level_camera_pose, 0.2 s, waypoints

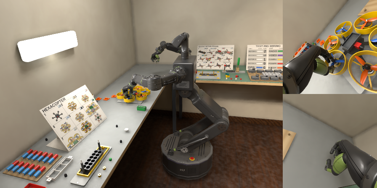R 109 580 2209, -1 100 0, -78 -1 63, 11, tips 17 29 106, 18 65 108, 6 44 74, -10 40 66, -21 39 59. L -162 705 1608, -5 100 3, 78 6 -63, 18, tips 14 -32 125, 23 -67 126, 6 -62 126, -10 -40 66, -22 -39 59. Base. Camera 1590, -3 39 92, 100 8 0
R527645802499600500422499563011t500500500i500500500m500500500r500500500l500500500 L459676652495600503578506437018t500500500i500500500m500500500r500500500l500500500 B500500500

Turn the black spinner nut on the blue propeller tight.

R527645802499600500422499563010i499500500m500500499 L462676655495600503577505437015t500500499i500506499
